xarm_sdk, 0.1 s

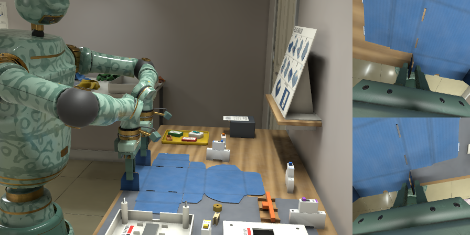R 410 -104 56, 0 3 -100, 1 -100 -3, 20. L 411 107 56, 0 -3 -100, 1 -100 3, 20. Base. Camera 679 -1213 533, -11 96 -25, 99 12 1
right.set_servo_cartesian([410.3, -103.6, 56.5, -178.3, 0.1, 0.5])
right.set_gripper_position(152)
left.set_servo_cartesian([410.7, 106.8, 55.9, 178.3, -0.2, 0.5])
left.set_gripper_position(154)
base.move(0.0, 0.0, 0.0)

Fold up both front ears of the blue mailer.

right.set_servo_cartesian([410.6, -103.1, 65.4, -177.5, 0.1, 0.5])
left.set_servo_cartesian([410.1, 106.9, 65.7, 177.6, -0.1, 0.5])
left.set_gripper_position(191)
base.move(0.0, 0.1, 0.0)
